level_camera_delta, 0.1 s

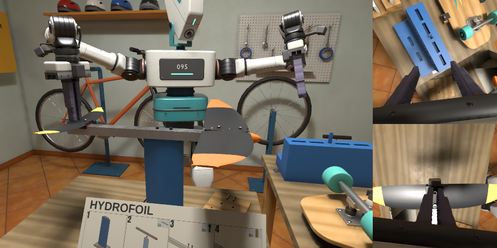R -347 174 691, 0 100 0, 30 0 95, 9. L 403 108 790, 11 94 -33, -47 -25 -85, 72. Base. Camera 588, 0 27 96, 100 -1 0

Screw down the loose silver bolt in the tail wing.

R499500501500530500515 L500500500
